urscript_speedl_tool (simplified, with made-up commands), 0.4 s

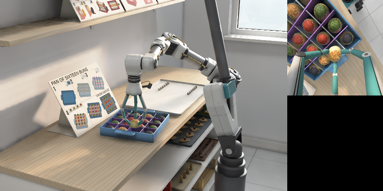R -46 739 1757, 0 100 0, -8 0 -100, 40, tips 0 -27 199, 23 13 199, -23 13 199. Base. Camera 821, 0 33 95, 100 0 0

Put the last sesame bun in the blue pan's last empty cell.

speedl(in_tool([-0.006, 0.005, 0.045, 0.00, 0.00, 0.00]), a=5)
rq_move(218)
set_thumb([0.000, 0.000, 0.000])
set_index([0.001, 0.003, 0.002])
set_middle([0.000, 0.000, 0.000])
set_base([0.000, 0.000, 0.000])
